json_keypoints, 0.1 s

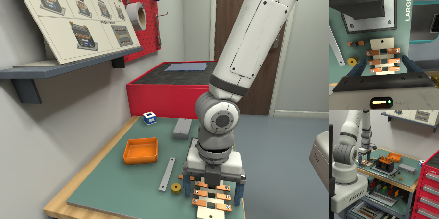R 441 137 828, 0 0 -100, -100 -5 0, 105. Base. Camera 429 458 1199, 31 -86 -40, -95 -31 -7
{"arm": {"points": [441.4, 137.5, 947.8, 504.1, 140.2, 827.8, 378.9, 134.0, 827.8]}, "base": [0.0, 0.0, 0.000]}

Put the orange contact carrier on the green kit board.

{"arm": {"points": [441.5, 137.5, 962.6, 484.2, 139.2, 842.6, 399.0, 135.0, 842.6]}}
